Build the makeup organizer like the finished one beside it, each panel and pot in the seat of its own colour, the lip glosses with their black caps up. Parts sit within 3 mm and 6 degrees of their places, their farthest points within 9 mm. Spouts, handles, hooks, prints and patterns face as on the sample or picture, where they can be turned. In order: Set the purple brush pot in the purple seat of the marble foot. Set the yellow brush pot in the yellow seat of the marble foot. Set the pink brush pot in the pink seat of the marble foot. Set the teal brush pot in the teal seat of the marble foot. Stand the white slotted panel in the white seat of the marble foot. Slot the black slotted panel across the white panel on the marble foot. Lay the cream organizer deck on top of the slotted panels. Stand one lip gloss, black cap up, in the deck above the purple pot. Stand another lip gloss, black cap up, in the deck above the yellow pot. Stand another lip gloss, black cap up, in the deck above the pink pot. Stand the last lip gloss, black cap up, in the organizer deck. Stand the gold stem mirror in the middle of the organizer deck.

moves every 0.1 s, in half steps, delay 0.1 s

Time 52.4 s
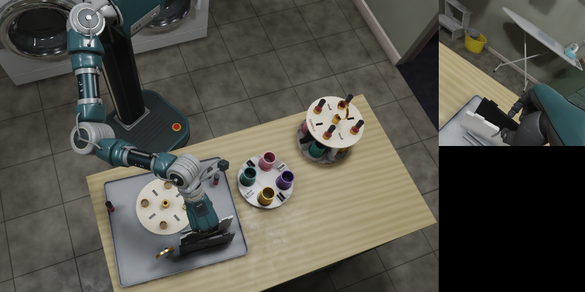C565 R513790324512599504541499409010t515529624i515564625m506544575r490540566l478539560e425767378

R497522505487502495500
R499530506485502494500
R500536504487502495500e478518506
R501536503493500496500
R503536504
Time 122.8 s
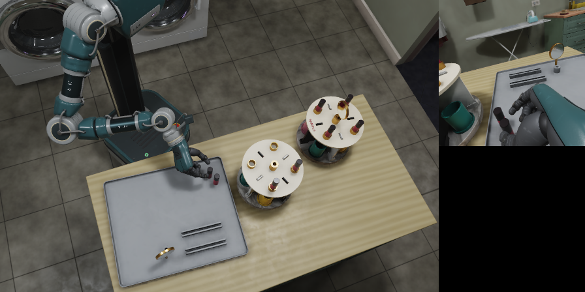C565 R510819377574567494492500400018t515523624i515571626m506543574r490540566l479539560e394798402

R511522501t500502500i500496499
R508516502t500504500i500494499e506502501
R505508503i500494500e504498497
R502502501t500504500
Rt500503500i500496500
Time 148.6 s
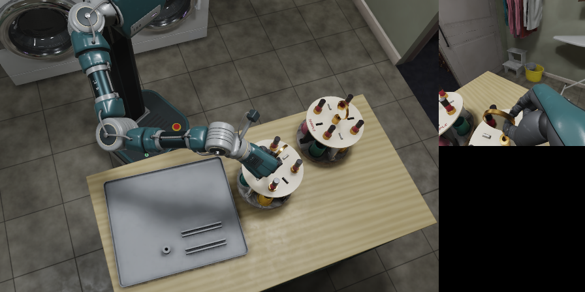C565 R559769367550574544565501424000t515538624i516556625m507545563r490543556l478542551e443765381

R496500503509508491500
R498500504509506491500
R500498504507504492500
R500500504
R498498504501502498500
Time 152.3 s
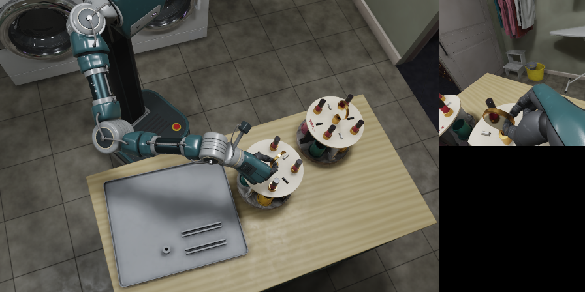C565 R558779367558567546562500421000t516538624i516556625m507545563r490543556l478542551e438773384

Rt500499500i500501500
Rt500499500i500502500
Rt501498500i500502500
Rt500497500i499503500
Rt500491500i499509500m500498503r500499504l500499503
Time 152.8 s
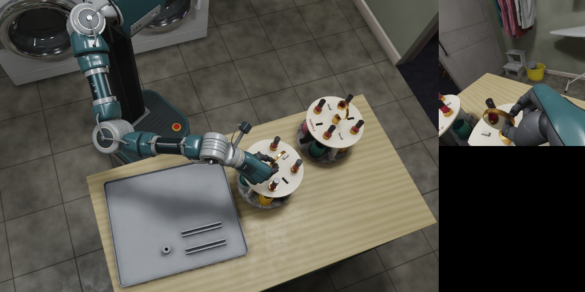C565 R559779367558567546562501421002t516535624i516558625m507545563r490543556l478542551e439773384

Rm500499503
Rm500499507r500498507l501498506
hold
R498496504i500501500r500500503l500500503
R496494503m499500502r500500502l500500502
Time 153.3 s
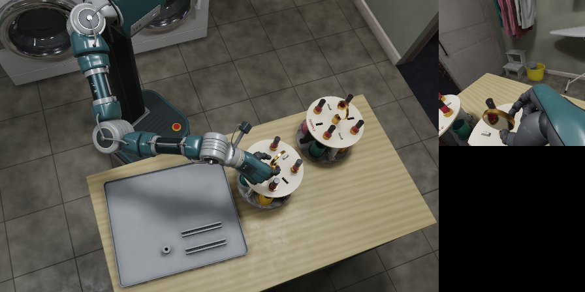C565 R559779367558567546562501421013t515527624i515567625m507544570r490541563l479540557e439773384

R496488500m499500502r500500502l500500502
R492478498
R489468494m500500502
R482458490m500500502r500499501
R476454485t500495500i500504500m500500502
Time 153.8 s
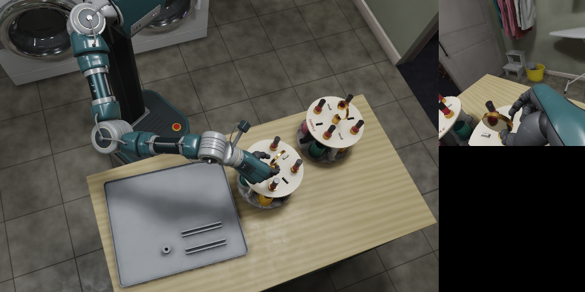C565 R557774366558567546562501421014t515526624i515568625m506543572r490541565l478540559e438770382

R465452476t500490500i500510500m500500502
R454452468t500485500i500515500l500499501
R441450459t500487500i500513500e461470479
R435454456
R439460458
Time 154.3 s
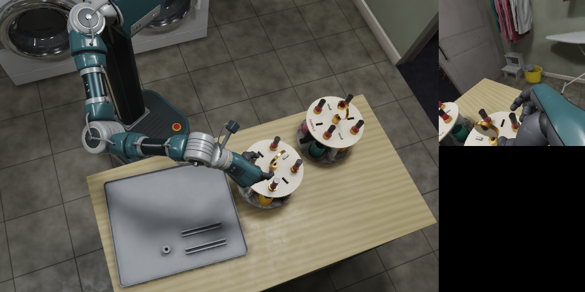C565 R545762357558567546562500421036t515512624i515583625m506543574r490540566l478539560e429764378

R448466465
R465476476
R479484489
hold
R497498501
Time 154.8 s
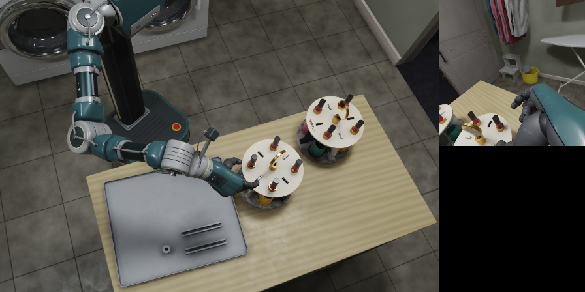C565 R535755349558567546562500421039t515509624i515584625m506543574r490540566l478539560e424761376

hold
hold
hold
hold
hold
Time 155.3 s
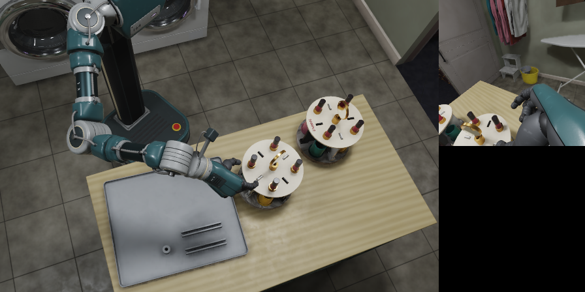C565 R535756349558567546562500421039t515509624i515584625m506543574r490540566l478539560e424761376

hold
hold
hold
hold
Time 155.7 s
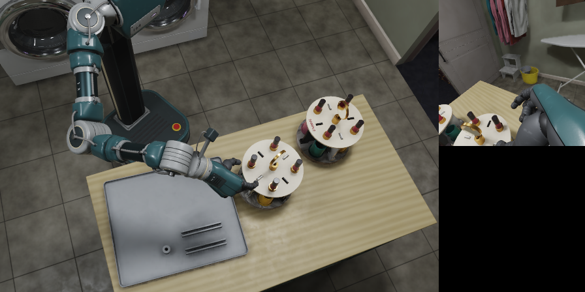C565 R535756349558567546562500421039t515509624i515584625m506543574r490540566l478539560e424761376

hold
R500498504
done
